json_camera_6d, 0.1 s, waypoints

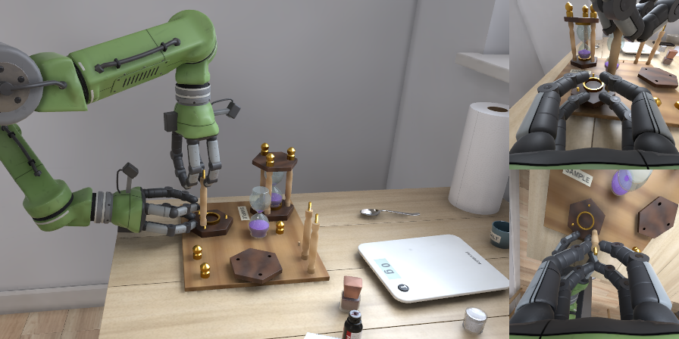R -110 18 867, -3 91 41, 55 36 -75, 7, tips 18 -9 146, 18 14 146, -18 5 145, -18 -6 145. L -127 83 926, 94 7 32, 27 40 -88, 13, tips 18 15 146, 18 -15 146, -18 -14 146, -18 16 147. Base. Camera 506, 4 -91 -41
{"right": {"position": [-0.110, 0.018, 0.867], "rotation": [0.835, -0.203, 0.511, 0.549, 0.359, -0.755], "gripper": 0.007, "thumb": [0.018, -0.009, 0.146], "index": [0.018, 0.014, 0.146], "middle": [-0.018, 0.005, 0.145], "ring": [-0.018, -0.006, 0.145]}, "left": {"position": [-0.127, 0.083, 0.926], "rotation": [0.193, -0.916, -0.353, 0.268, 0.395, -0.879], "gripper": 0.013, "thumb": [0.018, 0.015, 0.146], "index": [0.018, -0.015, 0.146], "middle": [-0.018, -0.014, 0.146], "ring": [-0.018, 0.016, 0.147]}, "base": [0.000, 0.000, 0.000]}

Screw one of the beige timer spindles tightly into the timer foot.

{"right": {"position": [-0.110, 0.019, 0.867], "rotation": [0.838, -0.191, 0.511, 0.544, 0.361, -0.757], "gripper": 0.000, "thumb": [0.018, 0.003, 0.141], "index": [0.018, -0.004, 0.139], "middle": [-0.018, -0.008, 0.138], "ring": [-0.018, 0.008, 0.138]}, "left": {"position": [-0.129, 0.090, 0.932], "rotation": [0.211, -0.914, -0.347, 0.271, 0.396, -0.877], "gripper": 0.014, "thumb": [0.018, 0.015, 0.146], "index": [0.018, -0.015, 0.147], "middle": [-0.018, -0.014, 0.147], "ring": [-0.018, 0.016, 0.147]}, "base": [0.000, 0.000, 0.000]}
